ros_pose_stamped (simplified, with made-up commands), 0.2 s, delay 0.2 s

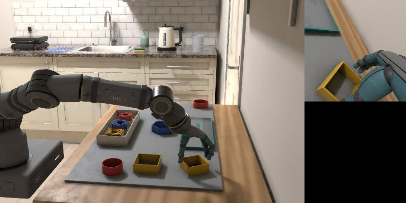R 668 -36 48, 0 0 -100, 90 44 0, 74, tips 12 -4 105, 18 83 105, 3 83 105. Base. Camera 663 -945 487, -12 95 -28, 99 12 -1
pose: {position: {x: 0.6681, y: -0.0360, z: 0.0479}, orientation: {x: 0.528, y: 0.849, z: -0.001, w: 0.000}}
gripper: {position: 0.0738}
thumb: {thumb_x: 0.0125, thumb_y: -0.0037, thumb_z: 0.1047}
index: {index_x: 0.0181, index_y: 0.0827, index_z: 0.1055}
middle: {middle_x: 0.0031, middle_y: 0.0827, middle_z: 0.1055}
base: {forward: 0.0000, left: 0.0000, turn_left: 0.000}

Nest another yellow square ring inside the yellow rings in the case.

pose: {position: {x: 0.6684, y: -0.0359, z: 0.0350}, orientation: {x: 0.528, y: 0.849, z: -0.001, w: 0.001}}
gripper: {position: 0.0736}
index: {index_x: 0.0180, index_y: 0.0826, index_z: 0.1055}
middle: {middle_x: 0.0032, middle_y: 0.0829, middle_z: 0.1055}
